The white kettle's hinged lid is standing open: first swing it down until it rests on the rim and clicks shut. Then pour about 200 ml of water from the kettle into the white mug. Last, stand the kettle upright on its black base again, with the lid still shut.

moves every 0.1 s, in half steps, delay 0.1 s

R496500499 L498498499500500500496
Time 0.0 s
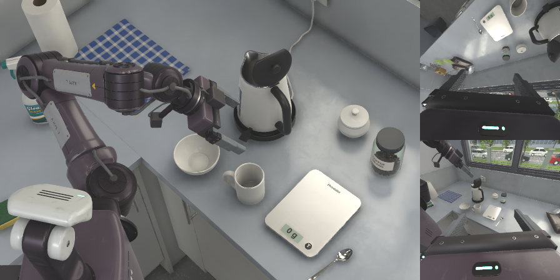C556 R490789360528537589596494473110e450812245 L489797460563578503492502600110e387777487

L499504504498498499500
L503510513497492497488e487504494
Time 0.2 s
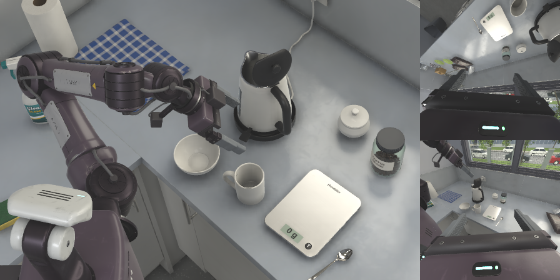C556 R490789360528537589596494473110e450812245 L490797461563578503492502600110e387777487

R498498499 L507522527493486494500e470504481
L512534540488478492479e463506477
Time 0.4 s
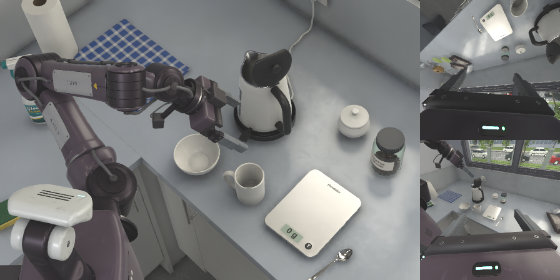C556 R490789360528537589596494473110e450812244 L491799463564577504488504599102e386778486

L516540550484474491500e471514486
L516542554484472490491
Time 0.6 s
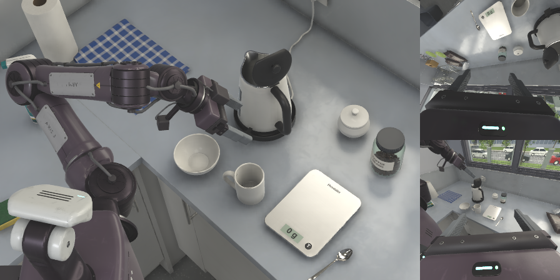C556 R490789360528537589596494473110e450812245 L492803468565575506479511597088e381778484

L518542555484472490500
L518544555484472490491
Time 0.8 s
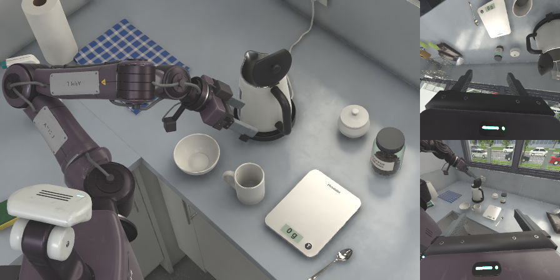C556 R490789360528537589596494473110e450812245 L494808474567573508469518594079e379781483

L516544554484470490500
L516542554484470490491
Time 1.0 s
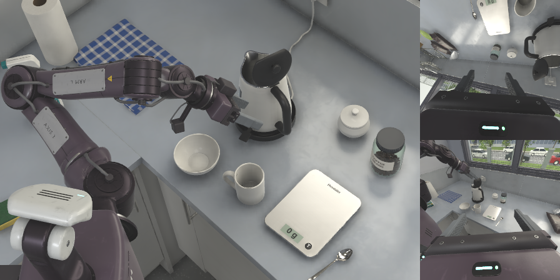C556 R490789360528537589596494473110e450812245 L497813480569571511460525588070e378783483

L516542554484472490500
L516544554486472490491
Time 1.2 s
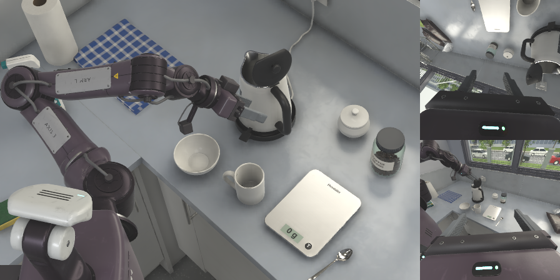C556 R490789360528537589596494473110e450812245 L499818486570570514452532582061e377784482

L516544556486472490500
L516544554484472490491
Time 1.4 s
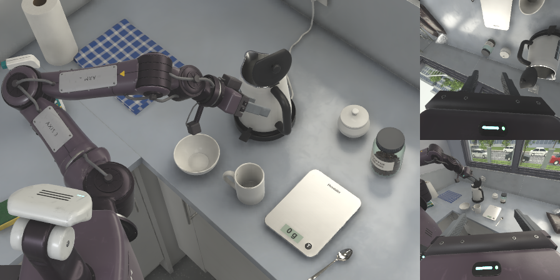C556 R490789360528537589596494473110e450812245 L501823492571568518445538574052e377785483

L517542552484472490500
L516542554484470490491
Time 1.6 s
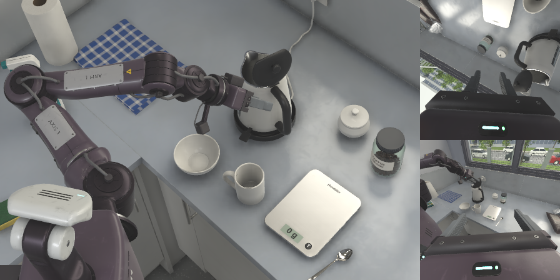C556 R490789360528537589596494473110e450812245 L503828499572566521439545565043e378786483

L516544554484470490500
L516544554484472490491e524512517
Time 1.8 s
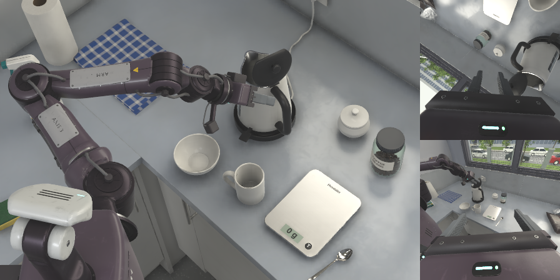C556 R490789360528537589596494473110e450812245 L505833505572565525434551555034e380786485

L516542554486472492500e526516519
L516542554486472492492
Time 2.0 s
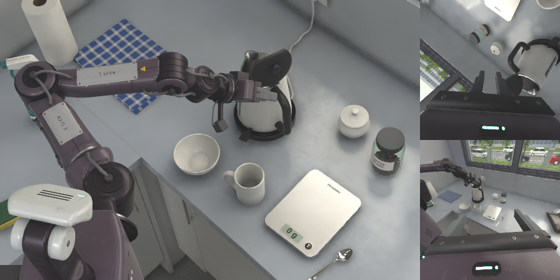C556 R490789360528537589596494473110e450812245 L507839511571564529431557544025e382788486

L515542552484474490500
L514540547486474490497
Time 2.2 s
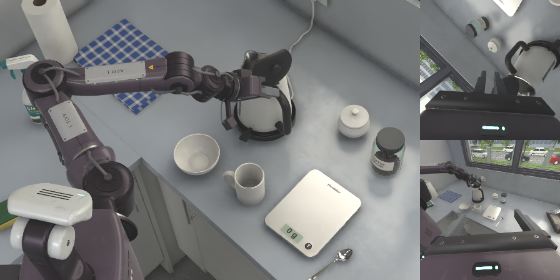C556 R490789360528537589596494473110e450812245 L509844518570564533428561533017e385789489

L510530538489478493500
L506520522493486496500
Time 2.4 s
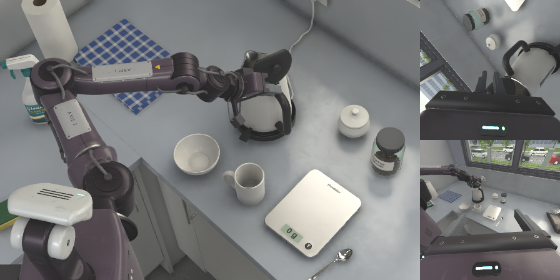C556 R490789360528537589596494473110e450812244 L511848523569563536428565523014e388790490

L501508511497494497500
L498500501
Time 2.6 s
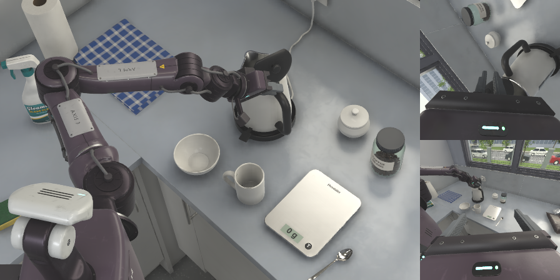C556 R490789360528537589596494473110e450812244 L512850525568563537428567518014e390790492

hold
hold
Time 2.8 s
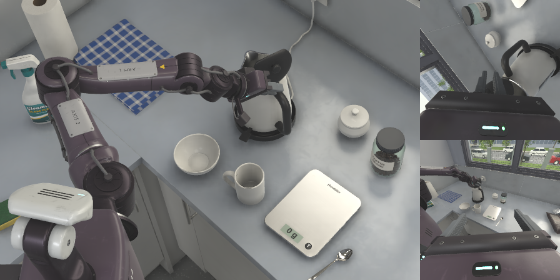C556 R490789360528537589596494473110e450812244 L512850525568563537428567518014e390791492

hold
hold
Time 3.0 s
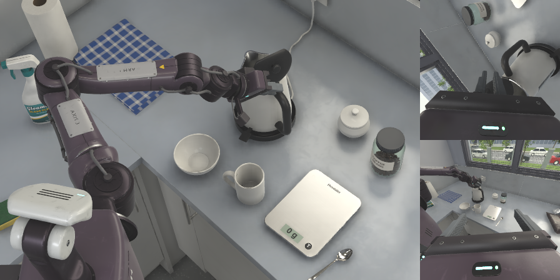C556 R490789360528537589596494473110e450812244 L512850525568563537428567518014e390791492

hold
L497496497
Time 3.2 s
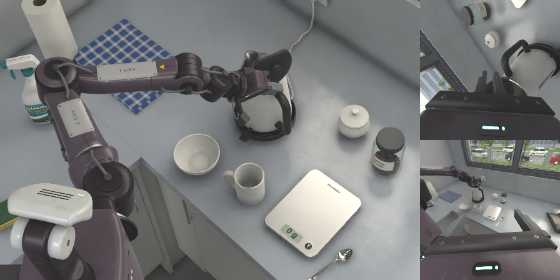C556 R490789360528537589596494473110e450812244 L512850525568563537428567518014e390791492

hold
L497496497
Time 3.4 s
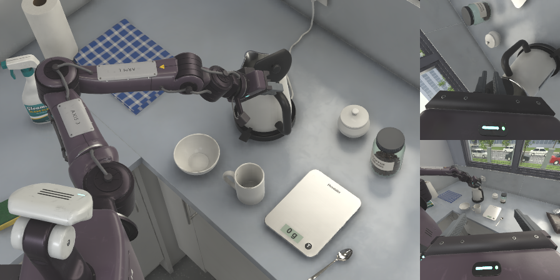C556 R490789360528537589596494473110e450812244 L512850525568563537428567518014e390790492

hold
hold
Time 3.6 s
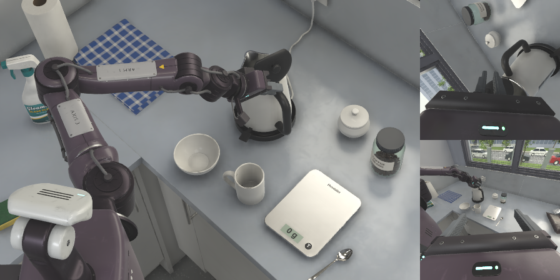C556 R490789360528537589596494473110e450812244 L512850525568563537428567518014e390790491

L493500504
L488500513
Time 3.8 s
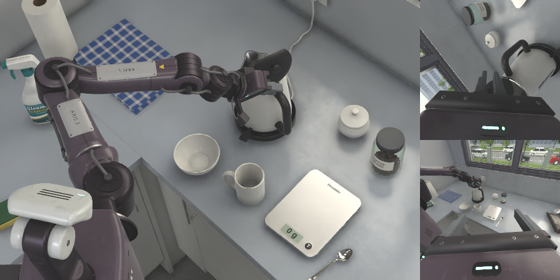C556 R490789360528537589596494473110e450812244 L512850525568563537428567518014e390790491

L483502524
L479504534e491504495
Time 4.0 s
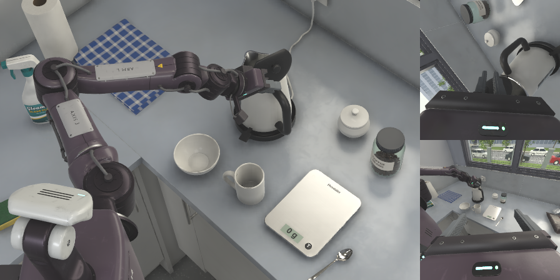C556 R490789360528537589596494473110e450812244 L510850528568563537428567518014e390790491

L475502539e491504495
L473500540e491502495
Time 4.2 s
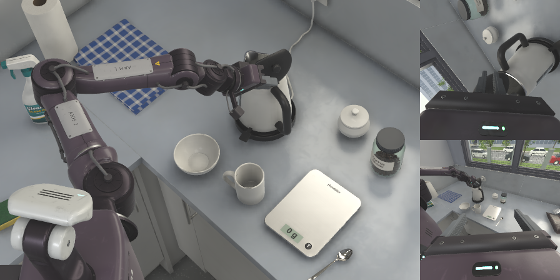C556 R490789360528537589596494473110e450812245 L508851532568563537428567518014e389790491

L473502540
L475504541
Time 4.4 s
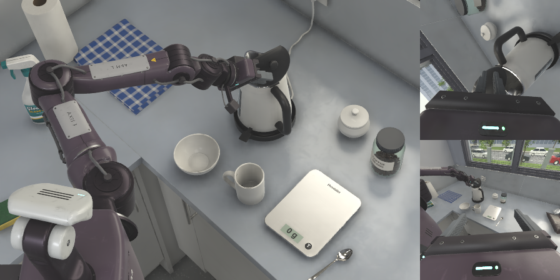C556 R490789360528537589596494473110e450812245 L505852537568563537428567518014e387791490

L477514537
L479522532
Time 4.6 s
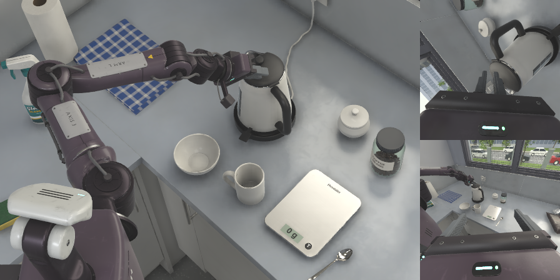C556 R490789360528537589596494473110e450812244 L503852542568563537428567518014e387790489

L486526523
L488526515
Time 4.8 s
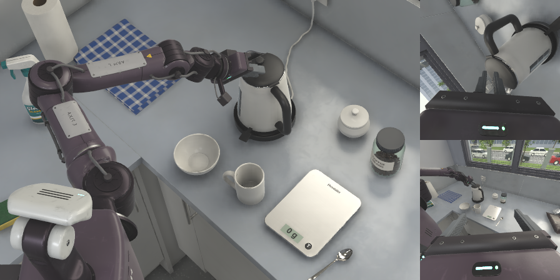C556 R490789360528537589596494473110e450812244 L501856545568563537428567518014e387790490

L492520508
L495512505
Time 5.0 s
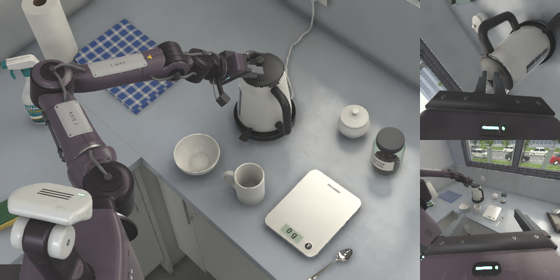C556 R490789360528537589596494473110e450812244 L500859547568563537428567518014e387791490

L496506501
hold
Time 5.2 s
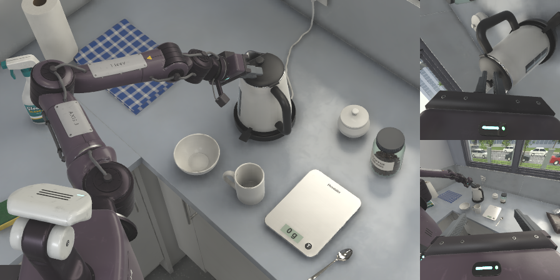C556 R490789360528537589596494473110e450812244 L500859547569563537429567518013e388791490

hold
L488494484497496495505
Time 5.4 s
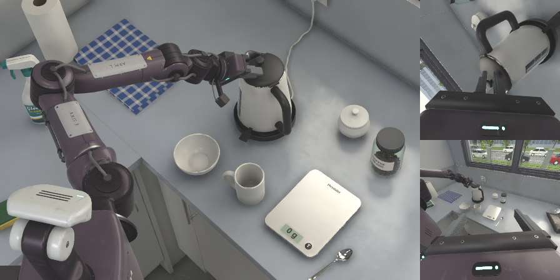C556 R490789360528537589596494473110e450812244 L500859547569563537429568518013e388791490

L478484467497492487516
L474482450496490478500e447516467
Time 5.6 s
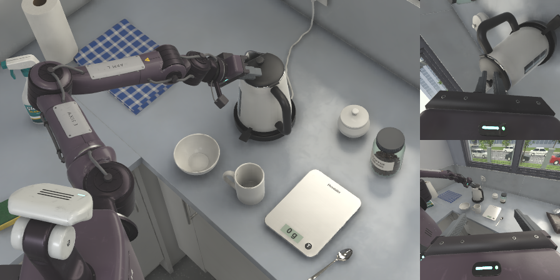C556 R490789360528537589596494473110e450812244 L498859545570561538430570516014e386791489

L477490440493486471526e447528465
L493518440494484467500
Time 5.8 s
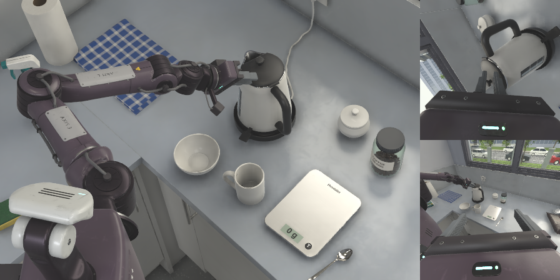C556 R490789361528537589596494473110e450812245 L496857540573555540436576512014e380792485

L510548449494486467534
L519566460494486469500
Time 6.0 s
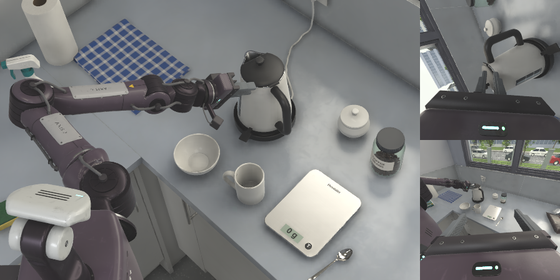C556 R489789360528537589596493473110e450812244 L496861533577546543446584506014e376796482

L520568470495486472536e525562513
L515548483497490479500e522550510
